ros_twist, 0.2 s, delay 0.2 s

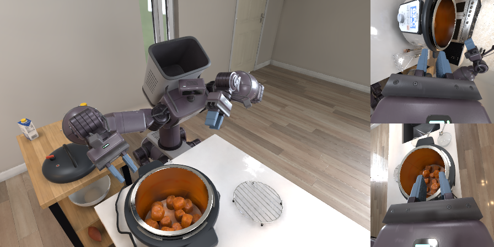R 699 -618 362, 80 16 -58, 6 -98 -20, 30. L 694 -279 357, 33 -73 -60, -12 -66 74, 22. Camera 1095 -749 800, -62 53 -58, 65 76 -1

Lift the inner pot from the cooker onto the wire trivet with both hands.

right_twist: {linear: {x: 0.074, y: -0.050, z: -0.047}, angular: {x: 0.00, y: 0.00, z: 0.00}}
right_gripper: {position: 0.030}
left_twist: {linear: {x: 0.037, y: -0.127, z: -0.013}, angular: {x: -0.51, y: 0.11, z: 0.47}}
left_gripper: {position: 0.022}
